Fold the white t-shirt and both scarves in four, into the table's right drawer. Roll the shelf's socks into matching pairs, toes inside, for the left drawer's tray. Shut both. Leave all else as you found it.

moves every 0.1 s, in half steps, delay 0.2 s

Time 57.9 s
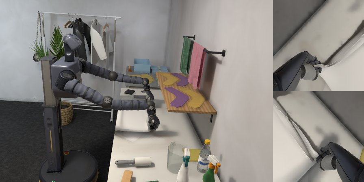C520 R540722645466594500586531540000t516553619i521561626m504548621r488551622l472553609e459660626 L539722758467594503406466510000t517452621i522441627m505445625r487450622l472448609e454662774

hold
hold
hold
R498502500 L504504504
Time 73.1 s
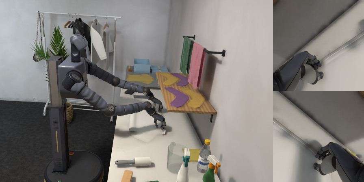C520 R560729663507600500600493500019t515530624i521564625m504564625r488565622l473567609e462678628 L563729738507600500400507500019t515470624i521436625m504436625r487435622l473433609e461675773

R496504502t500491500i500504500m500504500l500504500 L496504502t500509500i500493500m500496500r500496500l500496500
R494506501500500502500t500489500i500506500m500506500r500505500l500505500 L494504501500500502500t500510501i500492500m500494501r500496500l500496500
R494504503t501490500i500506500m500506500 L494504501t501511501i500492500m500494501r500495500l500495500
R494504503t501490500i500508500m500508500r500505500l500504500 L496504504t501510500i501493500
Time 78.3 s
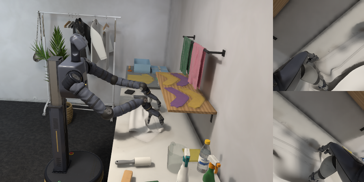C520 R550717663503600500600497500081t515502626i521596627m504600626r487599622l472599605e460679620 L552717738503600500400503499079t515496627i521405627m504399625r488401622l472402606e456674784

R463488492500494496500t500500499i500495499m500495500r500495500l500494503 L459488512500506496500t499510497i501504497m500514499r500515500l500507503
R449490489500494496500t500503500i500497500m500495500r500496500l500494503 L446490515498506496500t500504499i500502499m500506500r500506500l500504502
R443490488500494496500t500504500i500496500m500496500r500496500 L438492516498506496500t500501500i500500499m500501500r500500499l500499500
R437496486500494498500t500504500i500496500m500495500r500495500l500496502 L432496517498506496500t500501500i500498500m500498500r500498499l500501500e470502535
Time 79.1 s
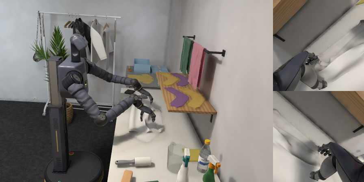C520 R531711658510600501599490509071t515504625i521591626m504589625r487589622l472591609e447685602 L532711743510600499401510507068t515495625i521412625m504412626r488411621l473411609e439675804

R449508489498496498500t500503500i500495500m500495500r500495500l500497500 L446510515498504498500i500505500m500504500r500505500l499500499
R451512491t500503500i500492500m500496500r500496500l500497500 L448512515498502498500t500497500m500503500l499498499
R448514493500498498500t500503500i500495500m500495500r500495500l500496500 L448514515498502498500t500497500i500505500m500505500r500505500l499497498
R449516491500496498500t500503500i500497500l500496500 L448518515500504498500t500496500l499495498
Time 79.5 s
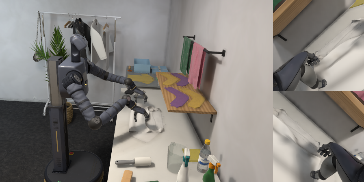C520 R519712655513599501598487512063t515507625i521587626m504583626r487584622l472586610e439688595 L520712746512599499401512511060t515492625i521417625m504417626r488417621l474418611e430673811

R449520491500496498500t500506500i500496500m500495500r500495500l500497500 L448522517500504498500t500496500i500505500m500505500r500505500l499492498
R449524491500496498500t500504500l500497500 L450524515498504498500t500496500l499492498
R450526493t500504500i500496500 L450526515498504498500t500496500
R466518497500498498500t500504500i500496500 L467520513t500496500
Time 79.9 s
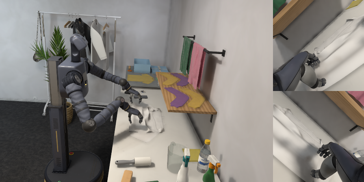C520 R508715653515599502598485514053t515512625i521581626m504578626r487579622l472581610e429690589 L509715749514599498402515513051t515488625i521422625m504422626r488422622l473414610e420671817

Rt500507499i500496499m500498499 L487512507t500494499i500503499m500502499
R500504502t500501500i500498500m499500500 L500506504500500500500t500499500i501500500m500500499l500501500
R502504502500500502500t500501500 Lt500499500i500499500l500508500
Rm500501500 Lm500499500l499508500
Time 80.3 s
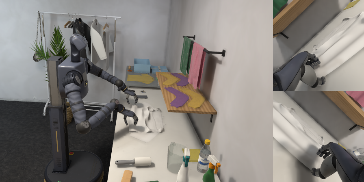C520 R502717652516599502597484515043t515518624i521576625m504576625r487577622l472579610e425690587 L503717750516599498402516514043t515482624i521425625m504424625r488423622l472410609e416669819

hold
Ll500504500
R502504504
L502508504
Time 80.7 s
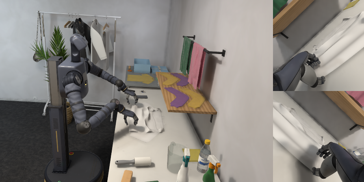C520 R502717651515599502598484515045t515517625i520576626m504577625r487577622l472579610e425690587 L503717750516599498402516514044t515483625i521424625m504423625r488423622l472418609e416669819

hold
hold
hold
R500518504500504500500 L504520504500498500500
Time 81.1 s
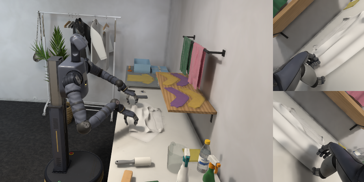C520 R502717652515599502598484515045t515517625i520576626m504577625r487577622l472579610e425690587 L503717750516599498402516514044t515483625i521424625m504423625r488423622l472421609e416669819

R498534504500506500500e472492475 L510534505500494500500
R498540504500506500500 L512540505500492500500
R500536502500506500500 L512538505500494500500e525532472
R500530502 L506530505
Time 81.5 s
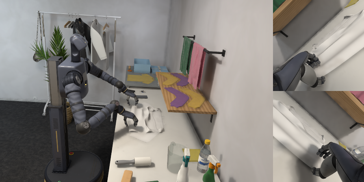C520 R502722652516599502598484512045t515517625i520576626m504577625r487577622l472579610e424691588 L505722751516599498402516511044t515483625i521424625m504423625r488423622l472421609e416673817

R500520502 L502522504
R500516502 L500518502
R500516504 L500518502
R500516504 L500518502
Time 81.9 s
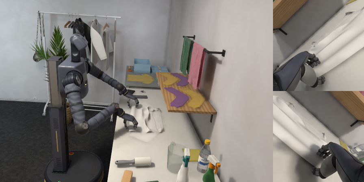C520 R502727651516599502598484510045t515517625i520576626m504577625r487577622l472579610e422693588 L505727751516599499402516510044t515483625i521424625m504423625r488423622l472421609e417674816

R500514504t500502500i501498500m500498501r500498500l500497500 L500516504t500498500i500502500m500502500r500502500l500502500
R502510502500500498500t500507499i500495499m500499500r500494500l500493500 L502512504500500498500t500491499i500504500r500505500l500505500
R502506502500500496500t500504500m500497500r500497500l500498500 L502508504498500496500t500497500i500503500m500502500r500503500l500503500
R502506502500500496500t501508499i500494499r500494500l500494500 L504506504498500496500t500493499i500503500r500505500l500505500
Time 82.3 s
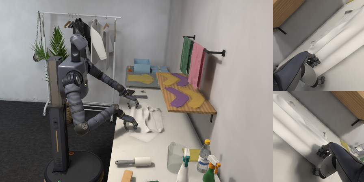C520 R502729652516599502598484511042t515518624i521575626m504575626r487575622l472576610e421693589 L505729751516599499402516510041t515481624i521425625m504425625r488425622l472423609e416675816

R504504502501500494500t501518496i500490498m500494499r500495500 L504506504498498496500t502482495i500510498m500506499r500504500l500504500
R504504502499500494500t503531490i500483496m500491498l500495500 L504506502499498494500t503466488i500518496m500510498r500504500l500504500
R502504502499500494500t505540482i499477493m500487496r500496500l500496500 L502504502501500494500t505459481i499523493m501514497r500504500l500504500
R502502502500500496500t504530485i499481494m500488497r500495500l500495500 L502504502501502494500i499519494m501512497r500505500l500505500
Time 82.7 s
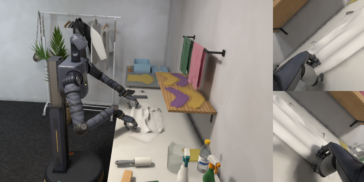C520 R503729651520598502597480510015t516537621i521564624m504570624r487569622l472571610e420694589 L506729751520598498402520509015t516463620i521435624m504430624r488430622l472428609e415676816

R504502502500500496500t501513494m500491498r500494500l501494500 L504504504499500494500t502482492m500510498r500506500l500506500
R504504502501500494500t498476509i501508503m500504503r500499500l501500500 Lt502487494i500515496m500507499r500506500l500506500
R502504502501500494500t498478509i501505503m500505504r500499500l500499500 L502506504500500496500t502489496i500514496r500505500l500505500
R500504502501502494500i501506503 L502506504501500494500t501492497i500513496m500506499r500505500l500505500
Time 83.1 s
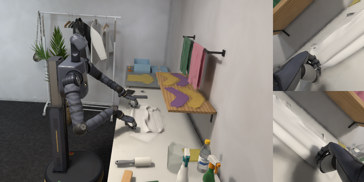C520 R503729651524597502597476511000t516550617i520559623m504559622r487563622l473565610e418694589 L507729751524597498403524509000t517451618i520438624m504438624r488437622l472435609e414676816

R500506502500502496500t499491504i500499501m500498501r500497500l500497500 L500508504499500494500t500493498i500512497r500504500l500504500
R498510502500500496500t500500501i500497499m500499500r500495500l500495500 L502508504498500496500t500494498r500503500l500503500
R498512502500500496500t499496502i500495499m500497500r500496500 L502508504500500496500t501490496i499514496m500506498r500502500l500502500
R498512502500500496500t500501500i500495498m500498499r500495500l500494500 L502508502501500494500t502483491i499518493m501509497r500502500l500502500
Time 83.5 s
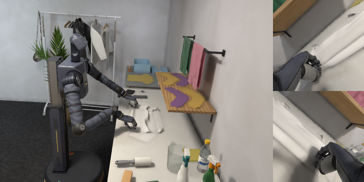C520 R504728651528596503595472510008t516539622i521562626m504562625r487561622l472564610e417695588 L507729751528596497404528509000t517452619i521439625m504439624r488442622l472440609e413677816

R500512502498500496500t501510496i500490497m500495498r500496500 L500510502499500494500t502478487i499521491m501510496
R502512502498500496500t499495502i500500501m500499500 L502510504498500496500t503474484i499524490m501511495r500502500l501502500
R502510504500500496500t500505498i500496499m500497499 L502508504498500496500t503473483i497524489m500511495
R502508502500500496500t498492504i500501501m500499501r500496500l500495499 L502508504500498496500t504473483i498525489m500512495r500502500
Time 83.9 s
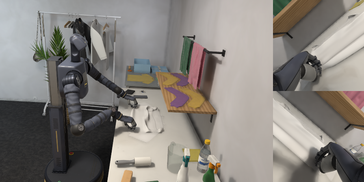C520 R503729651532595503594468510000t517545621i521556624m504558624r487556622l472558610e415696588 L507729751532595497406532510000t517452619i522439625m504441624r488444622l472442609e411678815

R500510502500500496500t499495504i500497501m500497501r500494500l500494500 L500510504500498496500t505472483l500501500
Rt499494503i500498501m500497501l500494500 Lt504473482i496526488m501512495r499502500l500502500
Rt499498502i500495500m500496500r500494500l501495500 L502508504498500498500t506472482i500527488
Rt499499502i500493499m500495500
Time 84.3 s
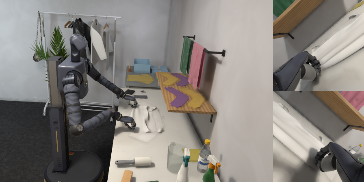C520 R503729651535594504593465510000t516544623i521556626m504556625r487551622l472552610e413696588 L507729751534594497407535509000t515450619i520438626m503442624r488445622l473443609e410679815

Ri500493499m500495500 Ll500501500
Rt499500501i500492498m500495500l500499500 Li499528488m501512495
Rt499502501i499492498m500494500 Lr500501500
Rt500507498i498491497m500497499
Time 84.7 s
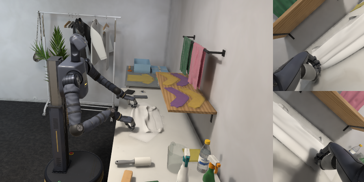C520 R503729651535594504593465510000t516545624i522554627m504551626r487547622l473549609e413696588 L507729752535594496407535509000t515450619i520439626m503442625r487446622l473445609e409679815

Rt503524488i497481492m501493496 Lt505471481i499529487m501513494r500502500l500501500
Rt506541475i496470485m501486492
Rt507544472i495468483m501485492
Rt506541474 Ll500501500
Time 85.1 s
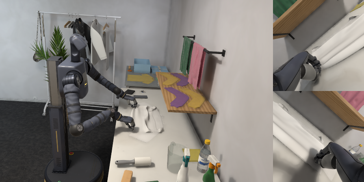C520 R503729651535594504593465510000t515550623i524553627m505548625r487547622l472549609e413696588 L507729751535594496407535509000t516451619i521439626m503443625r487447622l473446609e409679815

Ri494470484
hold
Rt507538474 Lm502513494
Rt507539473
hold
Lt505470480
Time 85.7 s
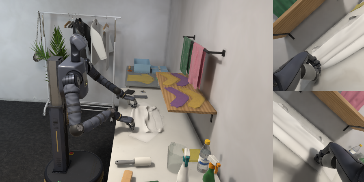C520 R504729651535594504593465510000t514552623i523552626m504548625r487547622l472549609e413696588 L507729752535594496407535509000t516451620i521439626m504443625r487447622l473447609e409679815

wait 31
R498506502499500506500 L500498504
R494502503497500512500 L494488503
R480502504497500512500 L482490502
R465504505499500510500 L468498503r501501500
R458504502499500508500 L458504502
